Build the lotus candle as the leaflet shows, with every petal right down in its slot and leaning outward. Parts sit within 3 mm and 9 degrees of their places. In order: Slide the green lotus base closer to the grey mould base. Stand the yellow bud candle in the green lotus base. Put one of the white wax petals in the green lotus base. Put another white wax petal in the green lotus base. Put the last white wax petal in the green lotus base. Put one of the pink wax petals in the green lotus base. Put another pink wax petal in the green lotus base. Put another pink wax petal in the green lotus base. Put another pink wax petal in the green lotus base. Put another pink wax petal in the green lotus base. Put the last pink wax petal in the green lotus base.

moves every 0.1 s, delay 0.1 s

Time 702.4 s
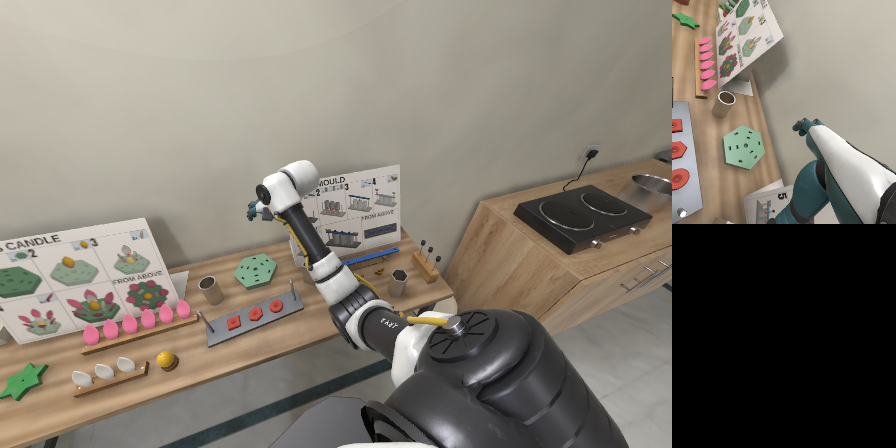C542 R451630383504600509408500540096t515464606i521630607m504630608r487631605l469625583e505618310 E458542

R455546503504487499500
R459549502504488500500
R469553501504491500500
R481551501503495501500
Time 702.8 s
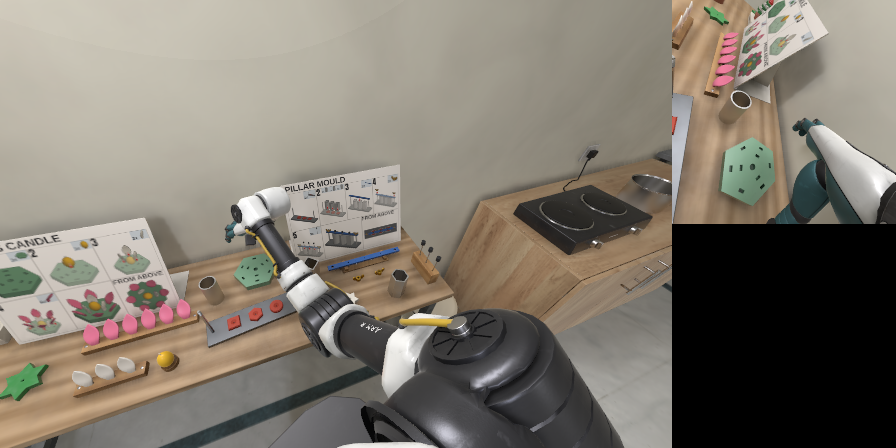C542 R433651384504599514402501522096t515464606i521630607m504630608r487631605l469625583e494614307 E458542

R492542500502498501500
R499528500
R502516500
R502508500
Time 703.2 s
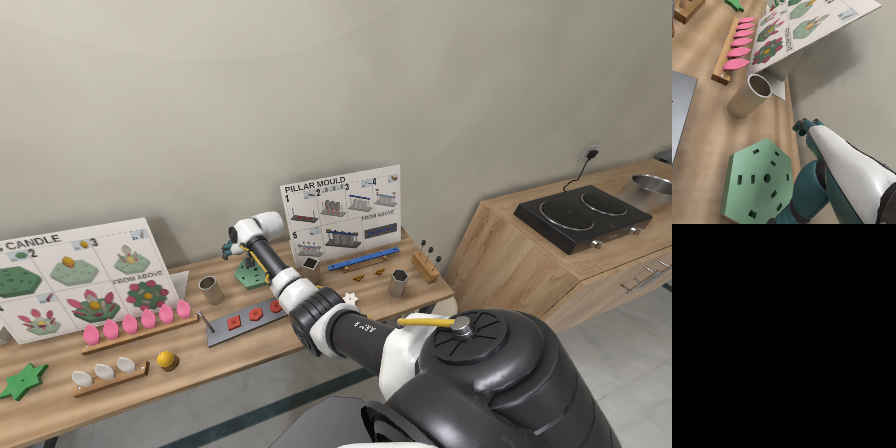C542 R429667384503599516402500519096t515464606i521630607m504630608r487631605l469625583e493614307 E458542

R501502500500500500500
hold
R500498499
hold
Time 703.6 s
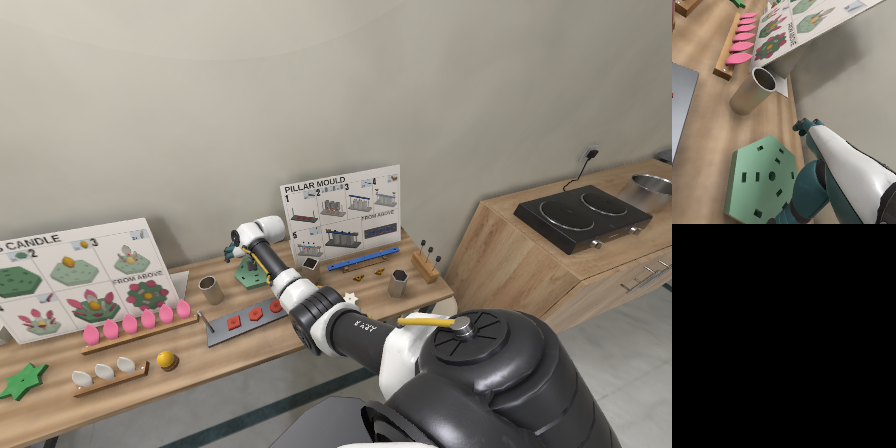C542 R429669385503599516402500519096t515464606i521630607m504630608r487631605l469625583e493613308 E458542

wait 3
R500497498
R500497497
hold
hold
